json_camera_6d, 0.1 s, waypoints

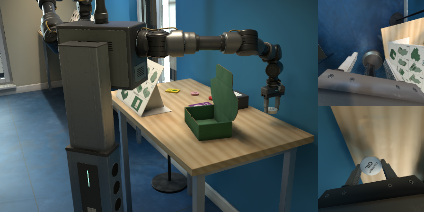R 566 16 1845, 4 94 34, -91 17 -38, 56. L -437 -393 2235, 3 94 34, 100 -2 -3, 77. Base. Camera 739, -3 -94 -34
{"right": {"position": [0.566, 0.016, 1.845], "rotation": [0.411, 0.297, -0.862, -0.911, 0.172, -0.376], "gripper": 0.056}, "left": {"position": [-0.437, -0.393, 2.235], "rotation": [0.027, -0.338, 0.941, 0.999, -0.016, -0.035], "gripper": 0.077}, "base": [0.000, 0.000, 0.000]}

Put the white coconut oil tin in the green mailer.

{"right": {"position": [0.547, -0.031, 1.820], "rotation": [0.411, 0.296, -0.862, -0.911, 0.166, -0.378], "gripper": 0.047}, "left": {"position": [-0.438, -0.393, 2.236], "rotation": [0.027, -0.340, 0.940, 0.999, -0.018, -0.036], "gripper": 0.077}, "base": [0.000, 0.000, 0.000]}
